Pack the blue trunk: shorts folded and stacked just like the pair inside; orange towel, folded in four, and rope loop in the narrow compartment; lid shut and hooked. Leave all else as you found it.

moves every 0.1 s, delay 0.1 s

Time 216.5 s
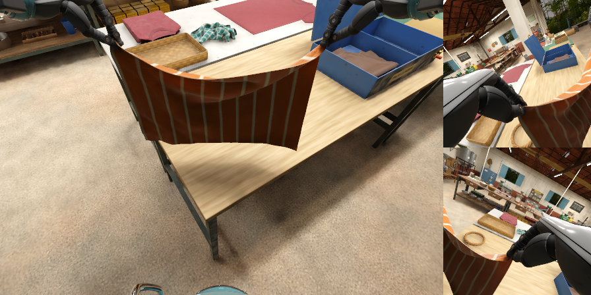C552 R555556363460590515463469588000t511549622i522546624m503551627e612561282 L444556364540591515462531413000t514457624i521452625m504455625e388564286 E500552

R508500500 L493500500
L495500500
hold
hold
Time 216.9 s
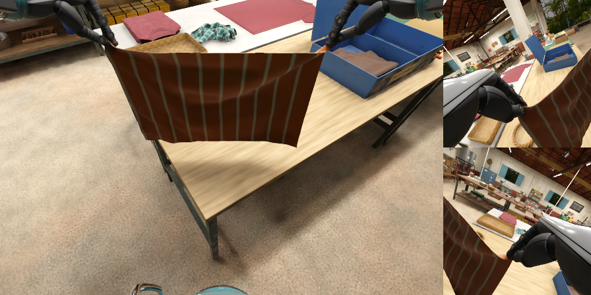C552 R557556363460590515463469588000t511549622i522546624m503551627e613560281 L442556364540591515462531413000t514457624i521452625m504455625e387564285 E500552

hold
hold
hold
hold
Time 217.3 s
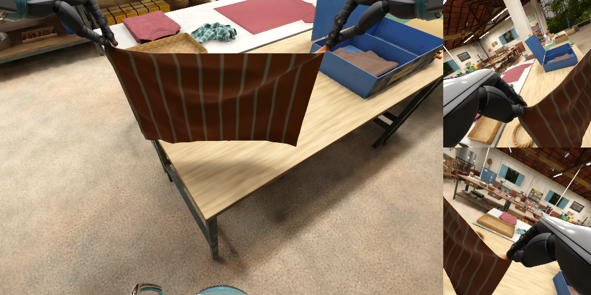C552 R557557363460590515463469588000t511549622i522546624m503551627e613560281 L442556364540591515462531413000t514457624i521452625m504455625e387564285 E500552

hold
hold
hold
hold
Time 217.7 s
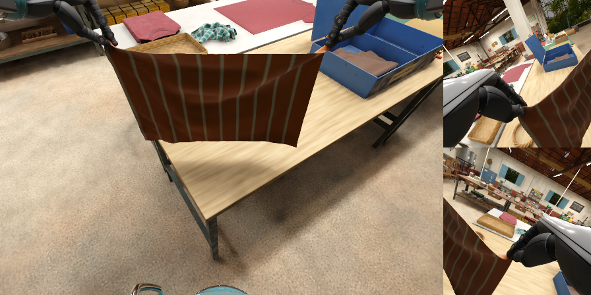C552 R557556363460590515463469588000t511549622i522546624m503551627e613560281 L442556364540591515462531413000t514457624i521452625m504455625e387564285 E500552

hold
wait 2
B501501499
B502506494
R500500500 B504513486
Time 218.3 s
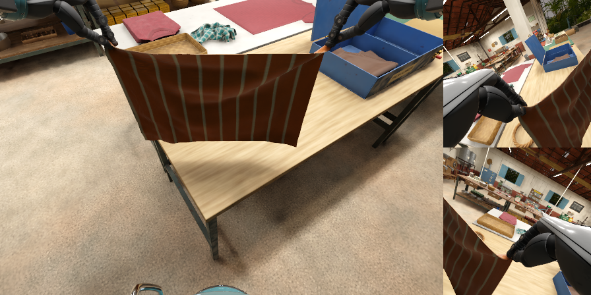C552 R557556363460590515463469588000t511549622i522546624m503551627e613560281 L442556364540591515462531413000t514457624i521452625m504455625e387564284 E500552

L498500500500500499500 B506521477
B508528469
B510535463
B512541456
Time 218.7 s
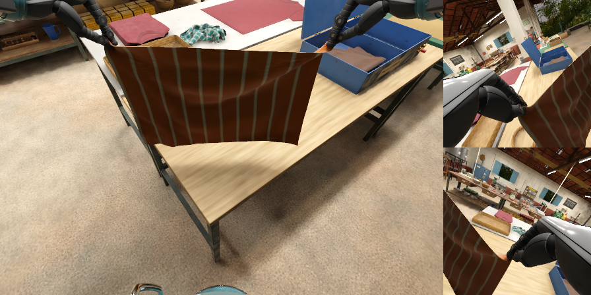C552 R557556363460590515463469588000t511549622i521544623m503551627e614560282 L442556364540590515462531413000t514457624i521452625m504455625e388564282 E500552

B514547450
B516552444
Ri497482488 B518556440
Li496527484 B520559436
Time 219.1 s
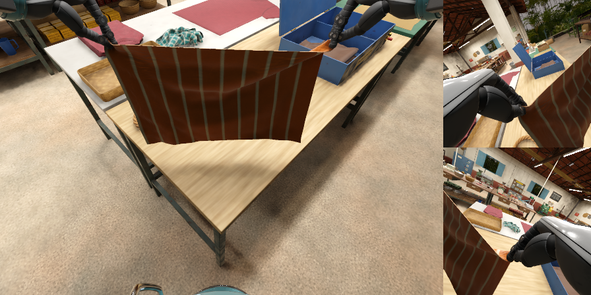C552 R557556363460590515463469588000t511550622i520539621m503551627e615561283 L442556364540590515462531413000t514457624i521452625m504454625e389564281 E500552

R500500501 L500501501 B521562433
B521565430
B522566428
B522567427
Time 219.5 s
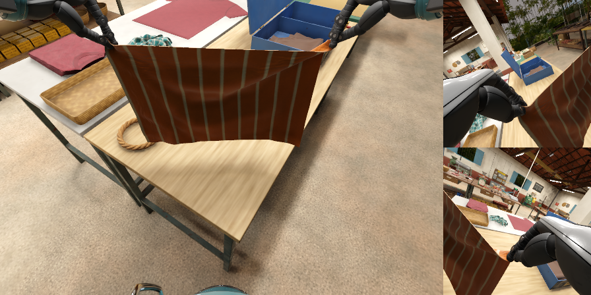C552 R557556363460590515463469588000t511550622i520539621m503551627e615560284 L442556364540590515462531413000t513457623i521452625m504454625e389564280 E500552

B522566428
B522565429
B521563431
B520561434
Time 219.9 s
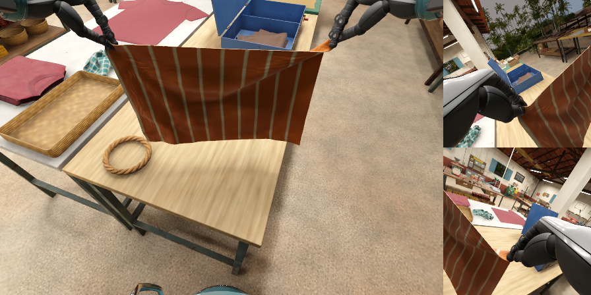C552 R557556363460590515463469588000t511550622i520539621m503551627e615560283 L442556364541590515462531413000t513457623i521452625m504454625e389564281 E500552

B519558438
B517553443
B515548448
B513543453
